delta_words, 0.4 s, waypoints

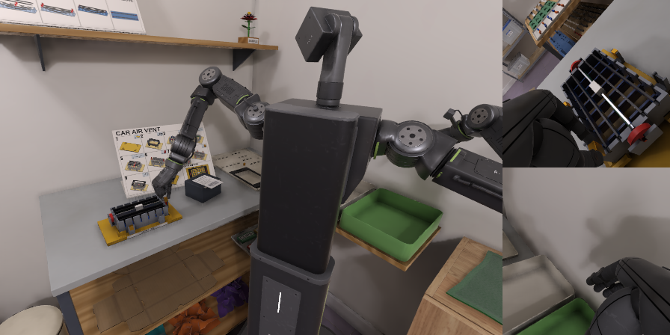R 578 271 801, -50 85 16, 33 2 94, 81, tips 13 -10 103, 18 89 104, 3 90 105, -11 90 102, -24 88 86. L -299 482 814, 11 99 3, 80 -10 59, 1, tips 12 -29 105, 13 -49 106, 6 -37 54, -8 -35 49, -18 -34 44. Base. Camera 578, 1 40 92, 100 -4 0

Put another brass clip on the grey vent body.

R right 0 tipright 1t500500500i500500500r500500500 L left 6 down 26 near 44 tipaway 1 ccw 5 tipleft 1 close 1t501490497i502510497m500500500r500500500l500501501 B500500501
